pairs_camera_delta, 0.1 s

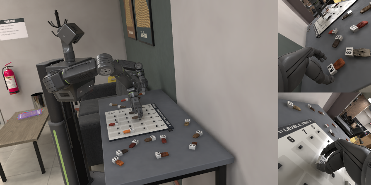R 2 143 1385, 11 94 31, 23 28 -93, 22, tips 14 19 105, 20 54 105, 6 53 105, -9 36 47, -18 35 42. L 33 -25 1890, 11 94 31, -29 -27 92, 52, tips 13 -7 104, 20 -71 105, 5 -72 105, -9 -34 56, -18 -33 50. Base. Camera 602, -11 -94 -31

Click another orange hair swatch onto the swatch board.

R: position x=+0 y=+1 z=+0 rotation rx=+0.4 ry=+0.5 rz=-0.1 grip=-15 thumb thumb_x=+2 thumb_y=+28 thumb_z=-10 index index_x=-3 index_y=-13 index_z=-5 middle middle_x=-1 middle_y=-14 middle_z=-7 ring ring_x=+0 ring_y=+0 ring_z=+0 little little_x=+0 little_y=+0 little_z=+0 | L: position x=+0 y=+4 z=+1 grip=-4 thumb thumb_x=+0 thumb_y=-3 thumb_z=+0 index index_x=+0 index_y=+4 index_z=+0 middle middle_x=+0 middle_y=+3 middle_z=+0 ring ring_x=+0 ring_y=+0 ring_z=+0 little little_x=+0 little_y=+0 little_z=+0 | base forward=+0 left=+0 turn_left=+0.0
